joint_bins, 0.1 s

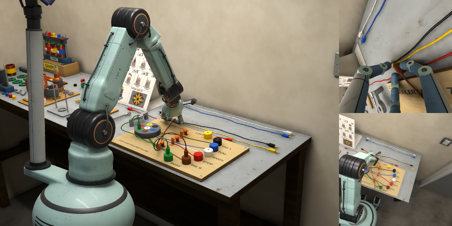R joints 5 21 123 107 25 60, 512 52 23, 54 35 -76, -78 -13 -61, 22, tips 0 -19 147, 17 10 147, -17 8 147. Torso joints 241. Base. Camera -943 -977 782, 75 54 -38, 57 -82 -5

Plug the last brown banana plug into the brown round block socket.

128 128 128 128 128 128 24 128 128 128 128 128 128 128 128 128 128 128 128 128
